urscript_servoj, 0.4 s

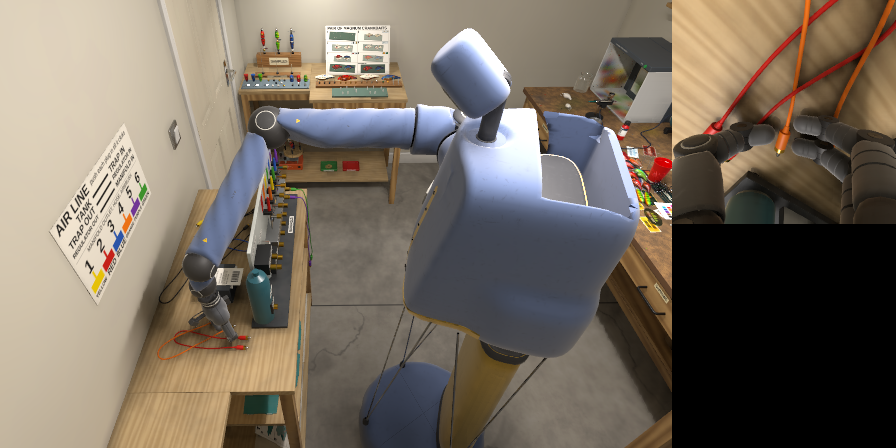R joints 93 -10 -127 77 -58 14 -146, 715 213 854, -5 -7 -100, 82 -57 0, 20, tips 0 -22 158, 15 20 160, -15 20 160. Torso joints 839. Base. Camera 143 859 2076, 21 -70 -69, -96 -28 0
servoj([1.6285, -0.1808, -2.2214, 1.3433, -1.0039, 0.2382, -2.5565])
rq_move(222)
set_thumb([0.000, -0.022, 0.158])
set_index([0.015, 0.020, 0.160])
set_middle([-0.015, 0.020, 0.160])
set_torso([0.839])
set_base([0.000, 0.000, 0.0000])

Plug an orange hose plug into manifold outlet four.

servoj([1.6272, -0.1815, -2.2220, 1.3406, -1.0044, 0.2403, -2.5572])
rq_move(238)
set_thumb([0.000, -0.017, 0.158])
set_index([0.015, 0.016, 0.161])
set_middle([-0.015, 0.015, 0.160])
set_base([0.000, 0.000, -0.0002])
